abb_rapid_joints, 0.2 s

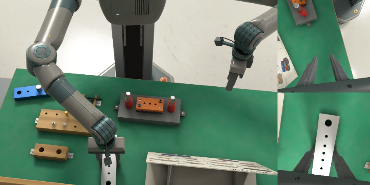R joints 93 16 -105 64 -81 78 49, 742 -102 865, 0 0 -100, -2 -100 0, 56. L joints 114 63 -99 114 -75 97 -57, 516 368 1057, 0 0 -100, -95 31 0, 41. Torso joints 665. Base. Camera 1268 0 2117, -56 1 -83, 2 100 0
T_ROB_R: MoveAbsJ [92.5,15.6,-105.0,64.2,-81.4,78.2,48.5], vmax, fine, tool0;
T_ROB_R: g_MoveTo 55.9;
T_ROB_L: MoveAbsJ [114.0,62.8,-98.6,113.6,-74.9,97.3,-56.8], vmax, fine, tool0;
T_ROB_L: g_MoveTo 40.9;
Set_torso [665.4];
Set_base [0.0,0.0,0.0];

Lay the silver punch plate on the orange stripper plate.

T_ROB_R: MoveAbsJ [93.9,15.8,-104.5,64.7,-80.8,79.6,47.7], vmax, fine, tool0;
T_ROB_R: g_MoveTo 45.6;
T_ROB_L: MoveAbsJ [114.0,62.9,-98.6,113.8,-74.9,97.3,-56.7], vmax, fine, tool0;
Set_base [-0.1,-0.1,0.0];
